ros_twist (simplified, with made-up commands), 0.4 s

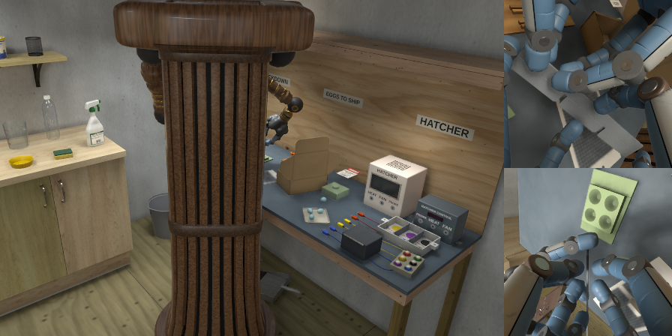R 614 -258 1004, 30 50 -81, -91 -11 -40, 22, tips 0 -21 179, 21 0 179, 0 21 179, -20 0 179. L 563 -209 985, -44 -69 -57, -30 -49 82, 27, tips 0 23 163, 116 0 177, 0 -23 163, -123 0 175. Base. Camera -1605 -21 1858, 91 -7 -42, -6 -100 3

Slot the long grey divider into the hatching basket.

right_twist: {linear: {x: 0.004, y: 0.009, z: -0.013}, angular: {x: 0.00, y: -0.01, z: -0.02}}
right_gripper: {position: 0.022}
right_thumb: {thumb_x: 0.000, thumb_y: 0.000, thumb_z: 0.000}
right_index: {index_x: 0.000, index_y: 0.000, index_z: 0.000}
right_middle: {middle_x: 0.000, middle_y: 0.000, middle_z: 0.000}
right_ring: {ring_x: 0.000, ring_y: 0.000, ring_z: 0.000}
left_twist: {linear: {x: 0.000, y: 0.000, z: 0.000}, angular: {x: 0.00, y: 0.00, z: 0.00}}
left_gripper: {position: 0.013}
left_thumb: {thumb_x: 0.000, thumb_y: 0.000, thumb_z: 0.000}
left_index: {index_x: 0.000, index_y: 0.000, index_z: 0.000}
left_middle: {middle_x: 0.000, middle_y: 0.000, middle_z: 0.000}
left_ring: {ring_x: 0.000, ring_y: 0.000, ring_z: 0.000}
cmd_vel: {linear: {x: 0.000, y: 0.000}, angular: {z: 0.000}}
